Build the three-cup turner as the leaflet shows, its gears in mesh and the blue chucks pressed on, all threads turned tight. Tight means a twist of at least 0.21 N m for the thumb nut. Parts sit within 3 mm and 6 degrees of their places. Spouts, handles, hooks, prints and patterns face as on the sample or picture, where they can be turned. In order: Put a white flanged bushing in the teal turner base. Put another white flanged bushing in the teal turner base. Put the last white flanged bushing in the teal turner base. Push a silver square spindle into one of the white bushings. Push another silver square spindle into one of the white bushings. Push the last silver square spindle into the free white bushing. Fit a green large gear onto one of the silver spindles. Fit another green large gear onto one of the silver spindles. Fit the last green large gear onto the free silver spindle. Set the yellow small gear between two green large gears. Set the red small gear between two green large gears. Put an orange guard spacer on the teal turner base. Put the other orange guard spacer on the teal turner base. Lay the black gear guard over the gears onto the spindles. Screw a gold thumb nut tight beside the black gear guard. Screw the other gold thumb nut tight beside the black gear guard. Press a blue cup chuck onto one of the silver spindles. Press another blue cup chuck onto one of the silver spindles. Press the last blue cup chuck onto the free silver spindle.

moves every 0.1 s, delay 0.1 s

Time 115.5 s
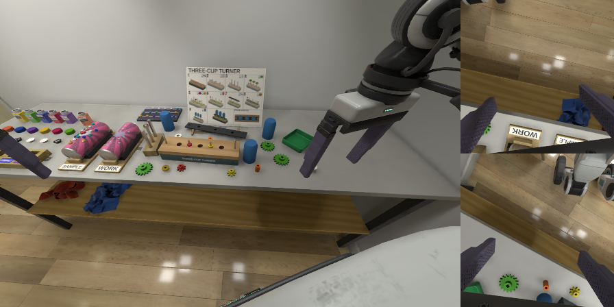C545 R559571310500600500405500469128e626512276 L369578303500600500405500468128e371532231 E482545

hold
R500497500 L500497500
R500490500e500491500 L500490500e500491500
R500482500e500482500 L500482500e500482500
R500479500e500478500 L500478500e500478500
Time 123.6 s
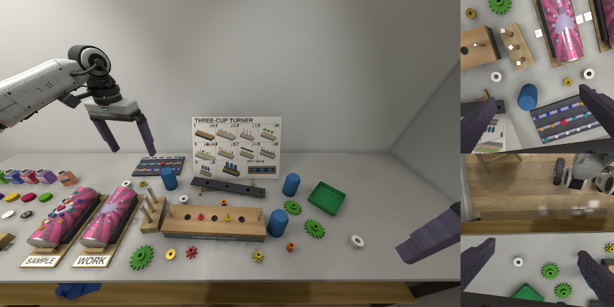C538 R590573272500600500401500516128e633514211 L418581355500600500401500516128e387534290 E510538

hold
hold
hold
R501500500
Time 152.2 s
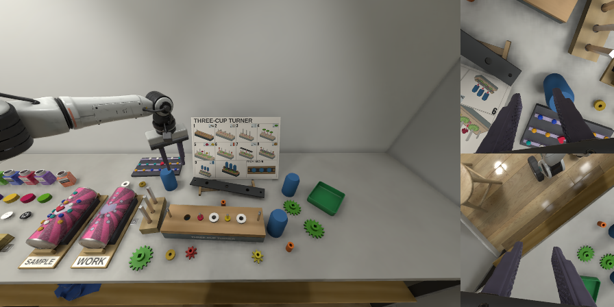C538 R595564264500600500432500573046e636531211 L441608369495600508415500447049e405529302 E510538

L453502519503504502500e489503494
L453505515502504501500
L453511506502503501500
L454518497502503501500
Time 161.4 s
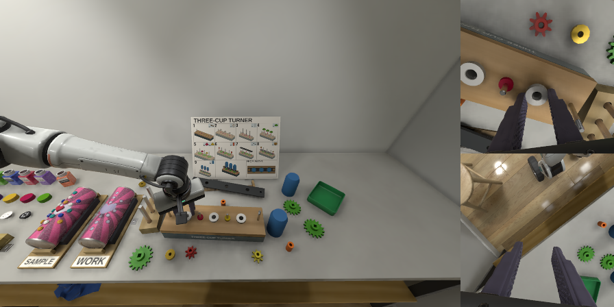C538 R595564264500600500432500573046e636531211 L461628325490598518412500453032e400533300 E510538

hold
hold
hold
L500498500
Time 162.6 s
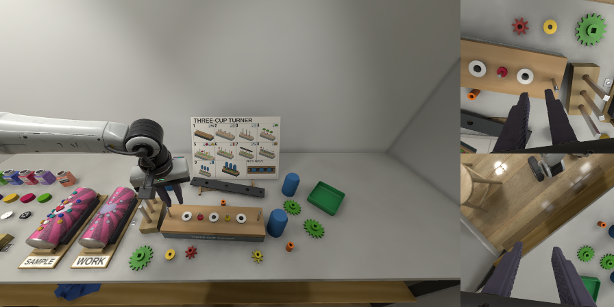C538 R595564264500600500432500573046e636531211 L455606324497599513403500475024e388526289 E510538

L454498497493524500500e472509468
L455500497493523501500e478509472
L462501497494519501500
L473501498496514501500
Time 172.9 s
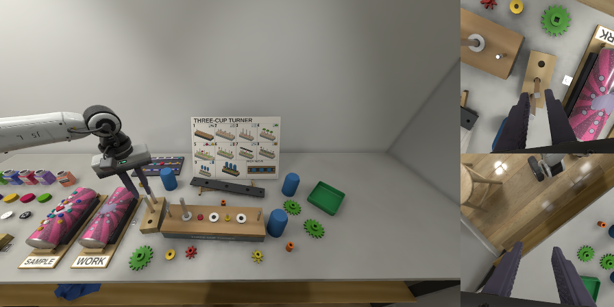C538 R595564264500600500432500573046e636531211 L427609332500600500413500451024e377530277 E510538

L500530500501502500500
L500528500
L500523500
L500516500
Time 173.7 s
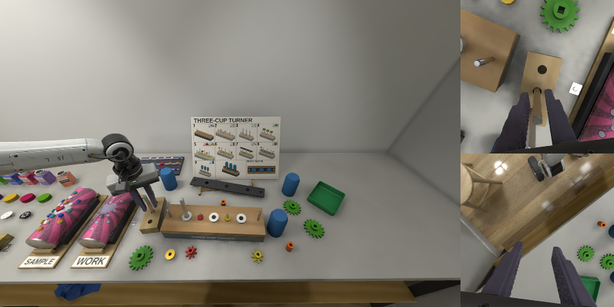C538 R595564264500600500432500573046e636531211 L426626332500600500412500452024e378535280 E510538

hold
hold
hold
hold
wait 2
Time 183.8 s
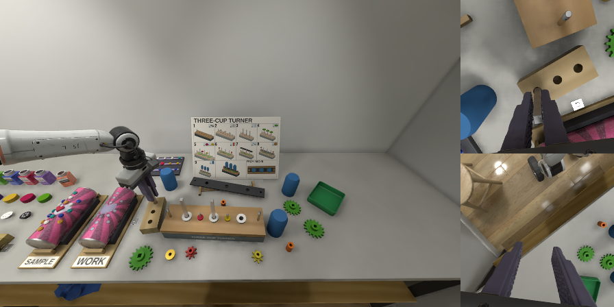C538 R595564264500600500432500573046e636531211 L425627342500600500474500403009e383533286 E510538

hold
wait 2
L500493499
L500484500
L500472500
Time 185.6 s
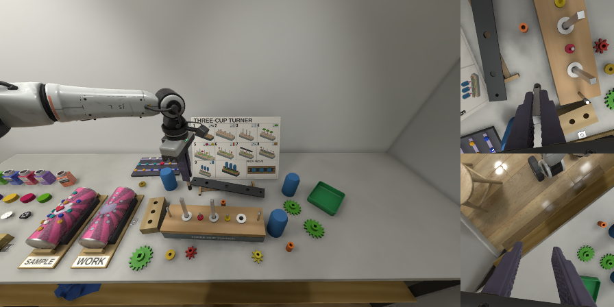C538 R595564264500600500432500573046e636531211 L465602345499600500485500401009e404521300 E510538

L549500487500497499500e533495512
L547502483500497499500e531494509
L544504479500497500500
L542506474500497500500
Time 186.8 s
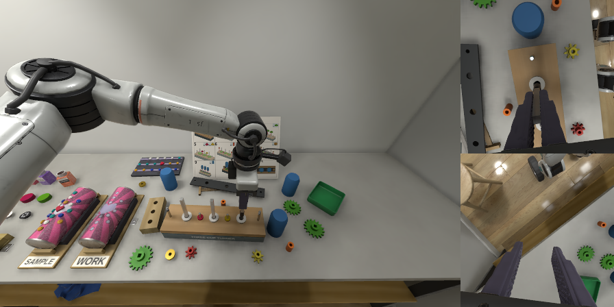C538 R595564264500600500432500573046e636531211 L510607321500600500496500400009e439519309 E510538

hold
hold
hold
L500504500
L499507500500500501500
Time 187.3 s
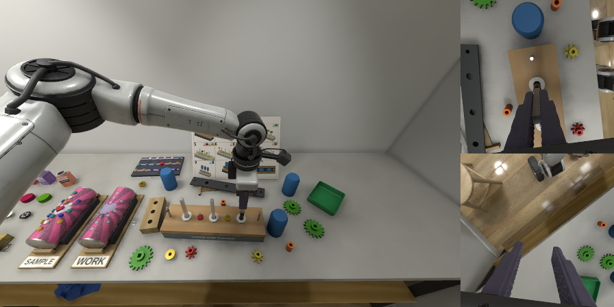C538 R595564264500600500432500573046e636531211 L510607321500600500496500400009e439519309 E510538

L499507500
L500506501
L501506501e503499500
L500505500
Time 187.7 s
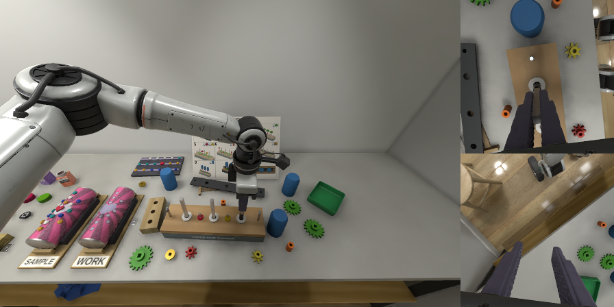C538 R595564264500600500432500573046e636531211 L510610321499600500496500400009e440521309 E510538

L500503500
L500502500
L500501500
hold
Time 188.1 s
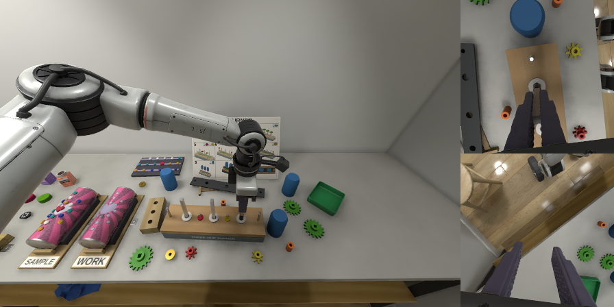C538 R595564264500600500432500573046e636531211 L510612321499600500496500400009e440521309 E510538

hold
L500501500
L500502500
L500504500
L500506500
L500507500
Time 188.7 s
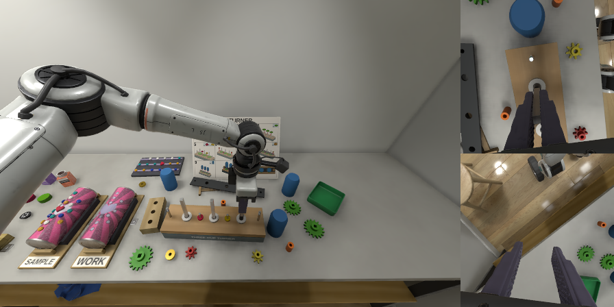C538 R595564264500600500432500573046e636531211 L510613321499600500496500400009e440521309 E510538

L500508500
L500508500
L500507500
L500505500
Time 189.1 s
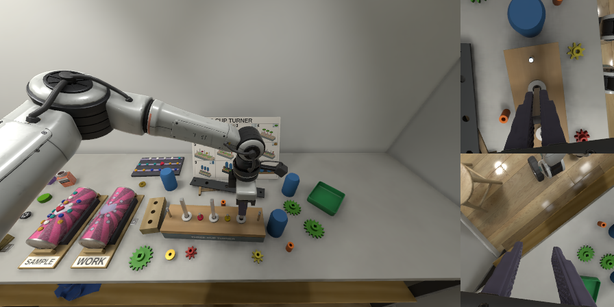C538 R595564264500600500432500573046e636531211 L510616321499600500496500400009e441523310 E510538

L500503500
hold
hold
hold
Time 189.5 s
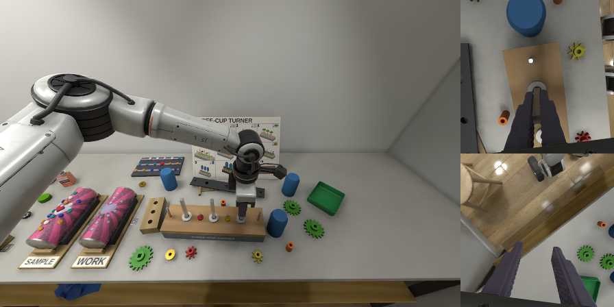C538 R595564264500600500432500573046e636531211 L510618321499600500496500400009e441524310 E510538

L500501500
L500503500
L500503500
hold
hold
L500501500
L500500500500500500512
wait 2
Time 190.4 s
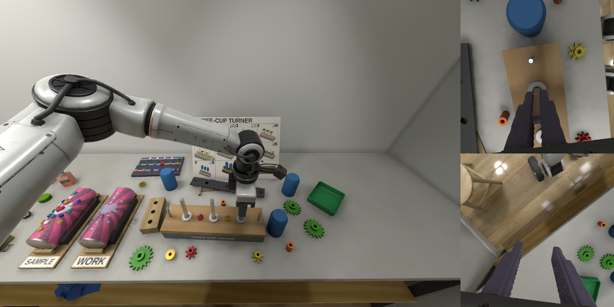C538 R595564264500600500432500573046e636531211 L510618321499600500496500400009e441524310 E510538

hold
hold
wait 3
L500499500
L500492500
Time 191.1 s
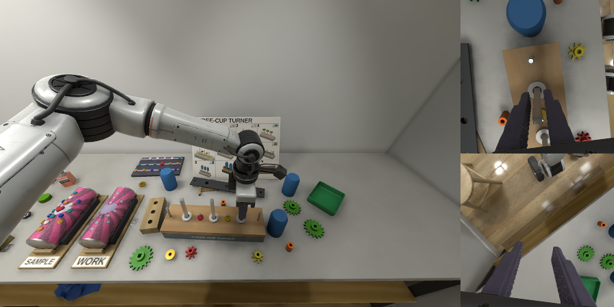C538 R595564264500600500432500573046e636531211 L510618321499600500496500400021e441524310 E510538

L500483500
L500470500
L497459499500500500519
L487459496
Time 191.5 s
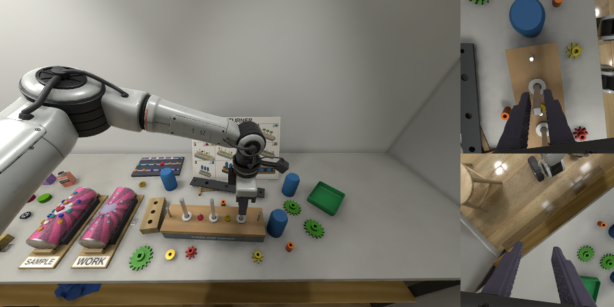C538 R595564264500600500432500573046e636531211 L510610321499600500496500400021e440520309 E510538

L474466492
L462479488499501500500
L454490486499502500500e455492488
L450497485500502501500e453495485
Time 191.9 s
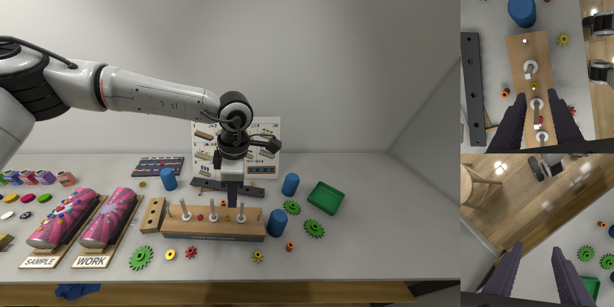C538 R595564264500600500432500573046e636531211 L499596318500600500495500400040e427513306 E510538

L449500485500502501500e452499482
L449501485
L450501485499502500500
L450503485
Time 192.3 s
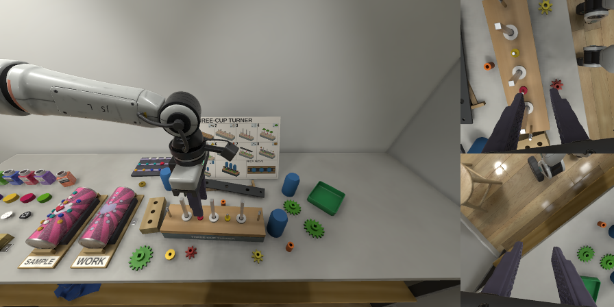C538 R595564264500600500432500573046e636531211 L477594311500600501493501400040e405512297 E510538

L452506485499502501500
L456513487
L459521488500501501500e467519471
L464529489500501501500e472521473
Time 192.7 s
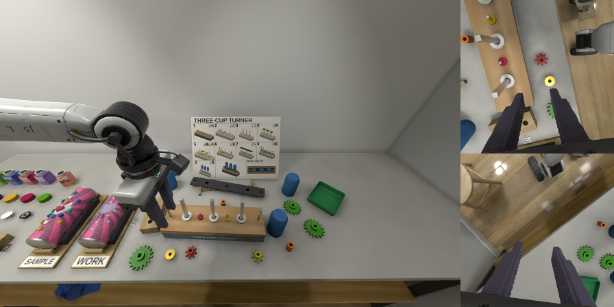C538 R595564264500600500432500573046e636531211 L456598305501600500490500401040e385519284 E510538

L468536490500501501500e477524476
L470541491499502501500e479528477
L471542492e482528476
L472541492500501500500e484525474
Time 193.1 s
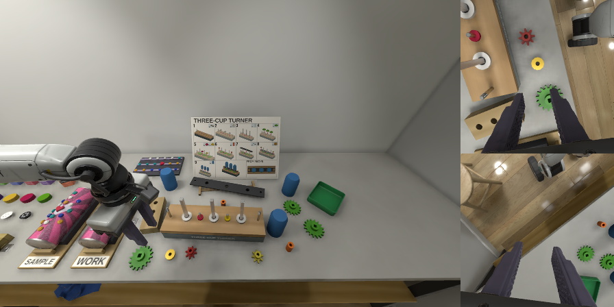C538 R595564264500600500432500573046e636531211 L441613300500600500487500401040e373531272 E510538

L474537492e487521475
L481527494
L488517497
L494508499
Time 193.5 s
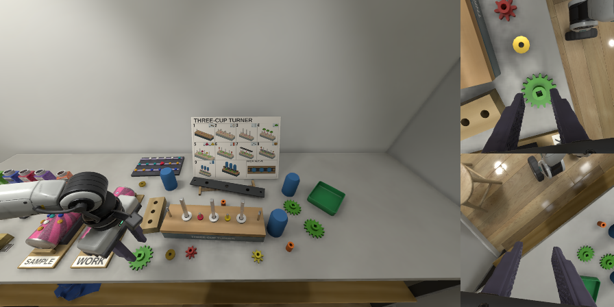C538 R595564264500600500432500573046e636531211 L430629297500600500486500401040e368539262 E510538

hold
hold
hold
hold
L500507500500501500500
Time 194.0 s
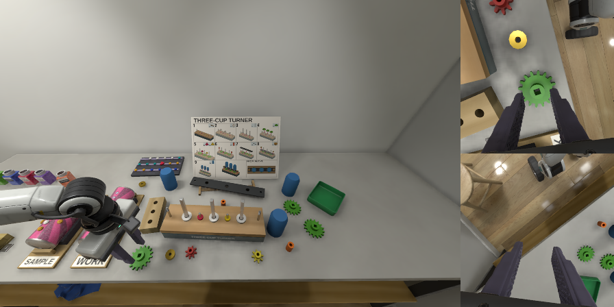C538 R595564264500600500432500573046e636531211 L429631297500600500486500401040e367540261 E510538

L500514500
L500518500500500500500
L500519500
L500515500
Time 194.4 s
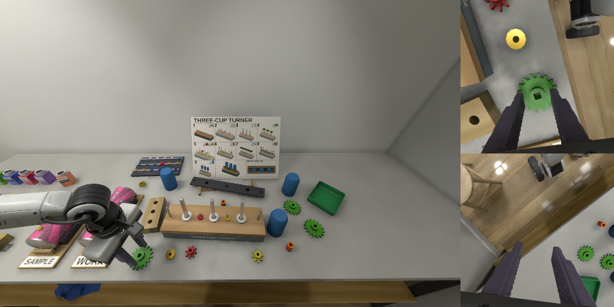C538 R595564264500600500432500573046e636531211 L429637297500600500486500401040e368540263 E510538

L500508500
L500503500
hold
hold
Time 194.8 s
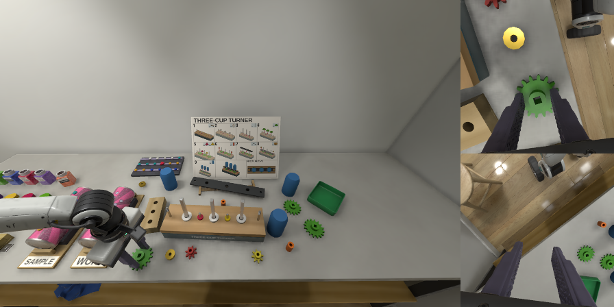C538 R595564264500600500432500573046e636531211 L429641297500600500486500401040e369541265 E510538

L500500500500500500460
hold
hold
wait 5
L501490501
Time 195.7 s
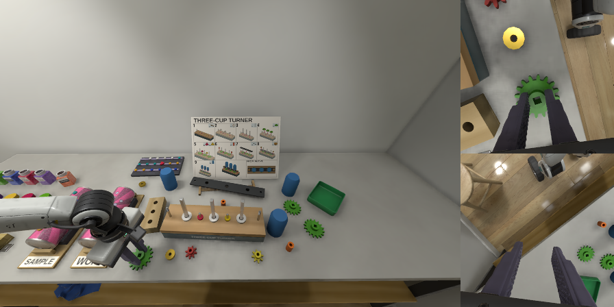C538 R595564264500600500432500573046e636531211 L429641297500600500486500401024e369541265 E510538

L503479502
L507467506500501500500
L511458509500502500500
L513454510500502500500
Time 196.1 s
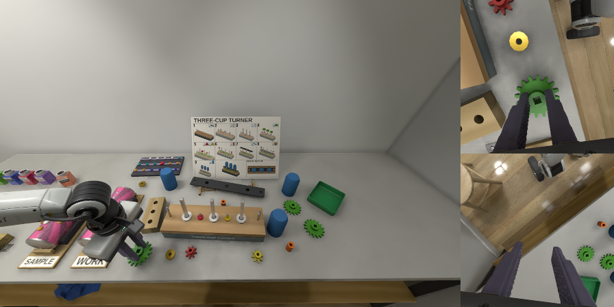C538 R595564264500600500432500573046e636531211 L430632298500600500485500401024e368540263 E510538

L513454510500502500500
L513454510
L513455510499502500500
L515459512499502501500
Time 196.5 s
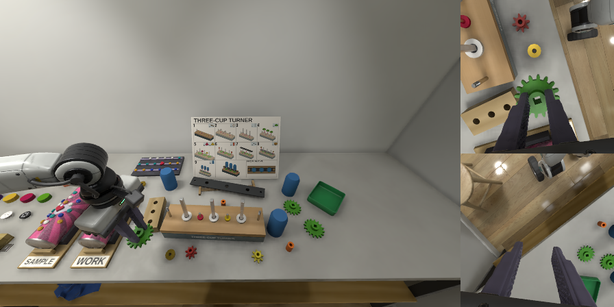C538 R595564264500600500432500573046e636531211 L436611302501600501483501402024e370535267 E510538

L518464515500502500500
L524477519500503500500
L529489523500503500500
L525497520
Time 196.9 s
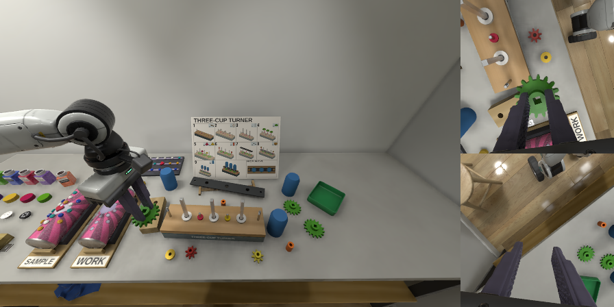C538 R595564264500600500432500573046e636531211 L444596309500600500479500402024e377528277 E510538

L517500513500501499500
L508500506501501499500
hold
hold
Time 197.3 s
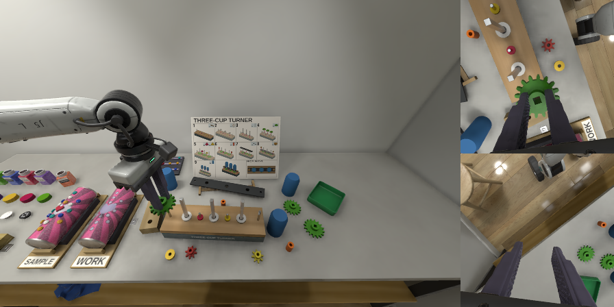C538 R595564264500600500432500573046e636531211 L452595315500600500477500403024e384526285 E510538

hold
L503501503
L507501506
L513502510
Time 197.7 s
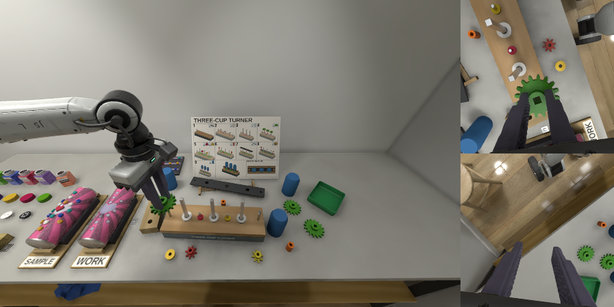C538 R595564264500600500432500573046e636531211 L453595316500600500477500403024e384526285 E510538

L517503514e517494515
L517504514
L515505512
L510506508
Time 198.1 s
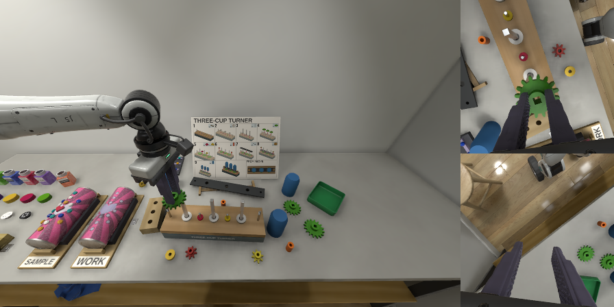C538 R595564264500600500432500573046e636531211 L459597321500600500477500403024e390524291 E510538

L504506504
L501506501
L500505500
L500504500
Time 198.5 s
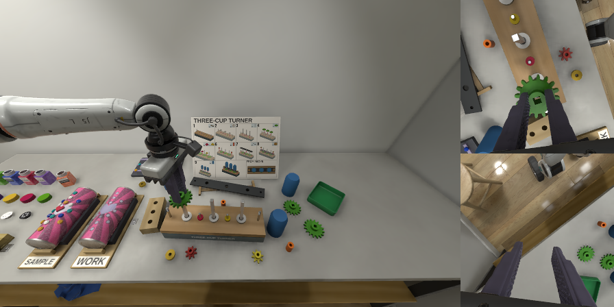C538 R595564264500600500432500573046e636531211 L462599323500600500477500403024e393525294 E510538

hold
L500501500
hold
hold
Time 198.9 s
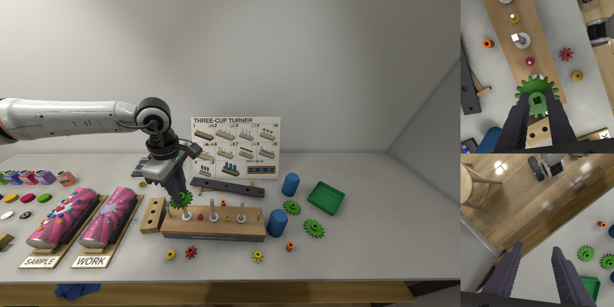C538 R595564264500600500432500573046e636531211 L462601323500600500477500403024e393525294 E510538

hold
L500503500
L500506500
L500512500
L499517500
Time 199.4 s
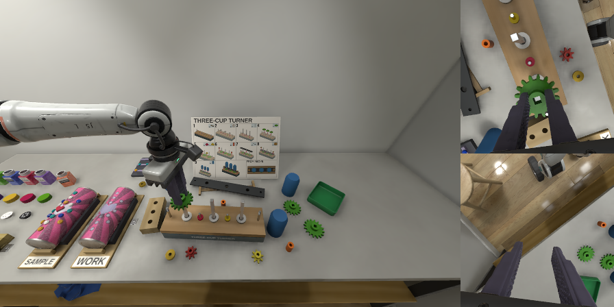C538 R595564264500600500432500573046e636531211 L462603323500600500477500403024e393526294 E510538

L499520500
L500521500
L501520500
L500520500
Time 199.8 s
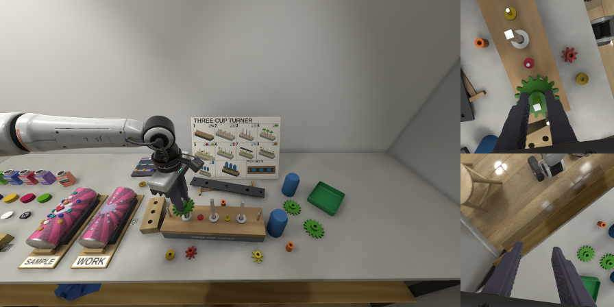C538 R595564264500600500432500573046e636531211 L462612323500600500477500403024e394530295 E510538

L500521500
L500521500e504504503
L500518500e502504502
L500514500
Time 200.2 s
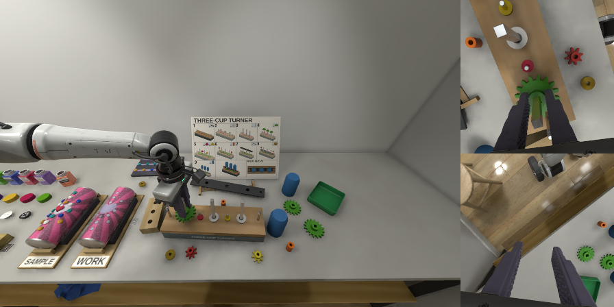C538 R595564263500600500432500573046e636531211 L462621323500600500477500403024e395532296 E510538

L500510500
L500506500
hold
hold
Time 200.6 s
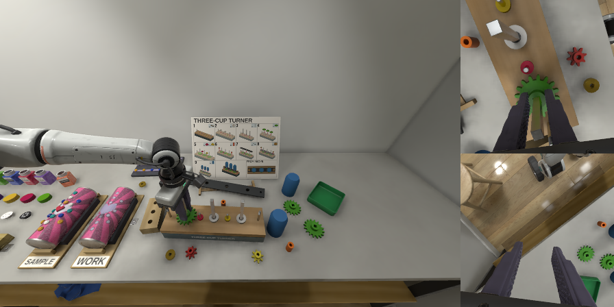C538 R595564264500600500432500573046e636531211 L462624324500600500477500403024e395535297 E510538

hold
L500500500500500500513
hold
hold
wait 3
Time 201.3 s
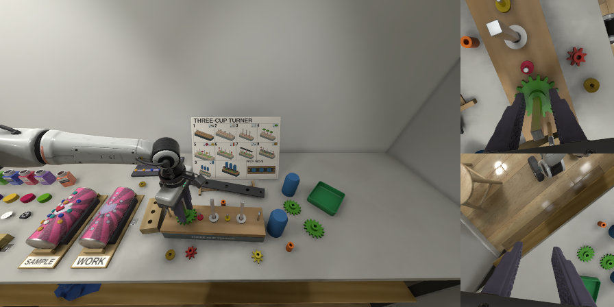C538 R595564264500600500432500573046e636531211 L462624323500600500477500403037e395535297 E510538

R500501501500500500495 L500499500
R498504505 L500494500
R495509511 L500485500
R492518521500501500500 L500473500
R489526530 L500462500
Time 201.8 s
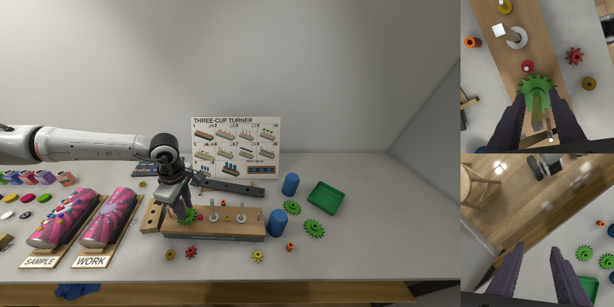C538 R593567267500600500432500573041e636530212 L462620323500600500477500403037e395534297 E510538

R487530536500502500500 L498455499
R486531538 L497453498e497479493
R485532538501501500500e494488531 L494453495
R485532538e492489533 L490454491
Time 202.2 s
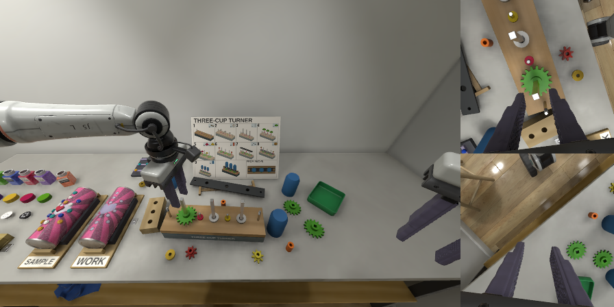C538 R588580283500600499434501575041e635525224 L461599323500600501477501403037e392526293 E510538

R485531538501502500500e490492535 L486455490
R485531538 L485456489
R486532538501501501500 L484457488
R486532538502502501500 L482460486
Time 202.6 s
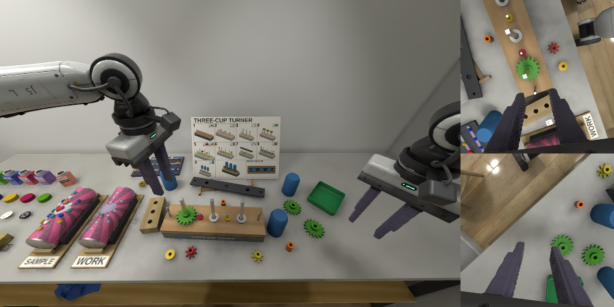C538 R581594300501600498435501576041e630521241 L455579318501600501476501403037e387519287 E510538

R486532538 L479468483
R485531539501501500500 L474476480
R485531539501501500500 L470484478
R485532539501502500500e475512535 L466490475
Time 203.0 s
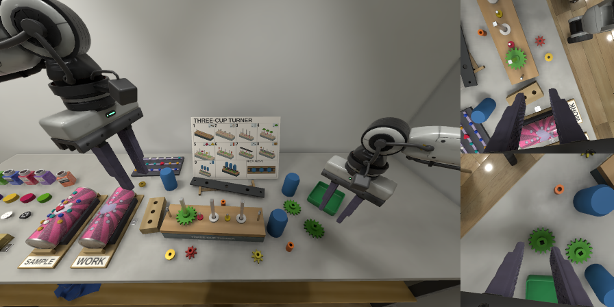C538 R575609316500600499437501578041e622524258 L445566310501600501476501403037e381518279 E510538

R486532538e473513533 L463496471
R486531538501501500500 L462499471
R486530537502501500500 L465501473
R487527534502502500500 L471501478
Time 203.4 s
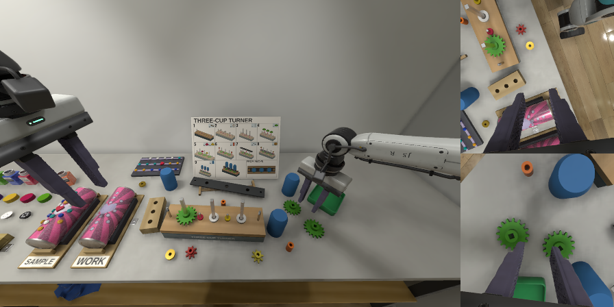C538 R568623333500600499439501579041e610531273 L429564297501600501477501403037e370526264 E510538

R491520525 L483500487
R494513517 Le498500494
R497506509 L500500500
hold
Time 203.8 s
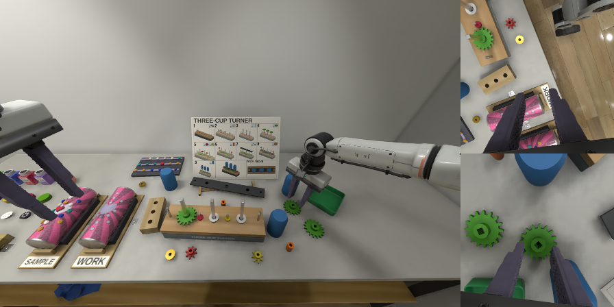C538 R565631342500600499440501580041e599538281 L422564293500600501477501403037e366532256 E510538

hold
hold
R501506500
R501513499
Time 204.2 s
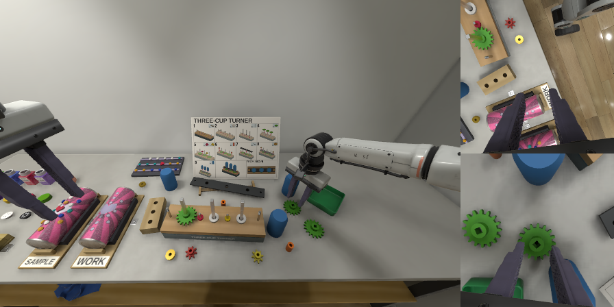C538 R564631343500600500440500580041e599539281 L422564293500600500477500403037e366531256 E510538

R500519499
R500520500
R500515500
R500508500
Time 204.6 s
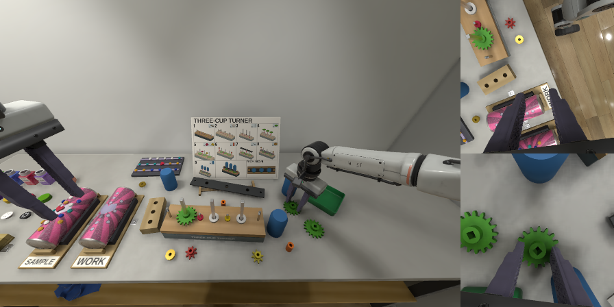C538 R565640342500600500440500580041e598543281 L422564293500600500477500403037e366531256 E510538

R500503500
hold
hold
R499500500500500500460
hold
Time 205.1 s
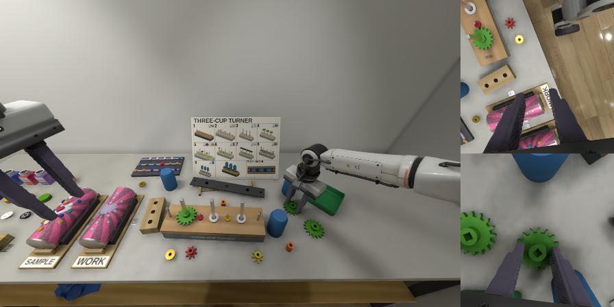C538 R565641342500600500440500580041e598544282 L422564293500600500477500403037e366531256 E510538

hold
hold
hold
hold
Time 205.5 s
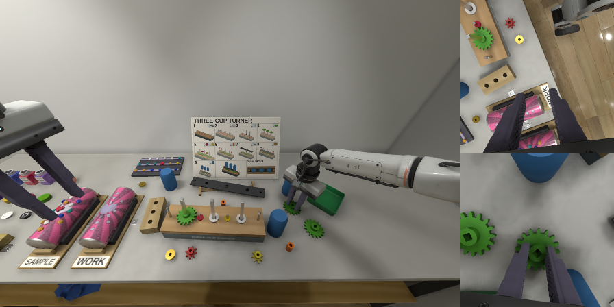C538 R564641342500600500440500580025e598544282 L422564293500600500477500403037e366531256 E510538

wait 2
R498491500
R493480501
R482470502
R472465503
